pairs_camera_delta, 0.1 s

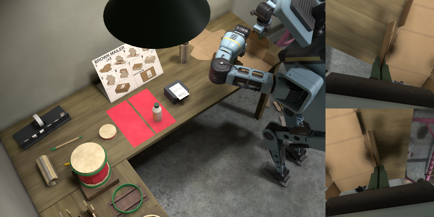R 570 -416 2023, 13 51 85, 68 -67 30, 2. L 393 -254 1936, -6 66 75, 69 -52 51, 2. Base. Camera 1531, -3 -59 -81

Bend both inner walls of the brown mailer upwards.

R: position x=-15 y=+17 z=-17 rotation rx=-2.6 ry=-2.5 rz=+1.3 grip=+12 | L: position x=+22 y=-16 z=+6 rotation rx=+2.4 ry=+1.9 rz=-1.5 grip=+12 | base forward=+0 left=+0 turn_left=+0.0
